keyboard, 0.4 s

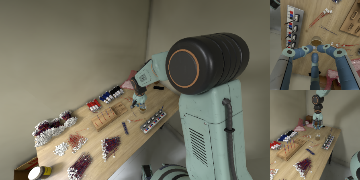R 38 614 384, 6 100 3, -47 0 88, 13, tips 0 -14 146, 13 7 146, -12 7 146. Base. Camera 796, 0 76 66, 100 0 0

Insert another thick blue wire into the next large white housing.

> a108 s17 e28 j2
